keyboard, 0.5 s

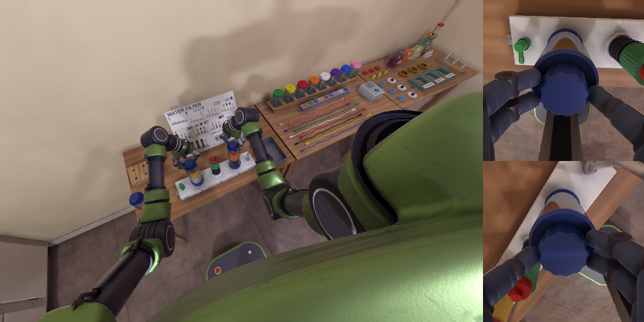R -42 758 534, 1 100 -1, 92 -1 -38, 41, tips 0 -30 145, 12 28 146, -12 27 146. L -251 757 428, -1 100 -1, 92 2 40, 41, tips 0 30 145, 12 -28 146, -12 -28 146. Base. Camera 1009, 0 87 50, 100 0 0

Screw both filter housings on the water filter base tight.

R> a1 s1 q47 x1 L> w2 q47 x1
